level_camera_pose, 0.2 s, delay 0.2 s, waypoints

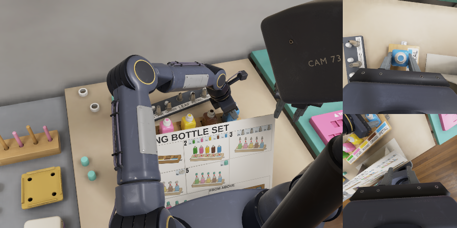R 336 629 516, 0 100 0, 97 0 -23, 38. L 263 859 715, 48 87 14, 29 0 -96, 42. Base. Camera 951, 4 78 63, 100 -5 0
R584657379500600500597500477038 L566715429548587514529500404042 B500500500

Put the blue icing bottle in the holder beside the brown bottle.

L566719429548587514529500404032
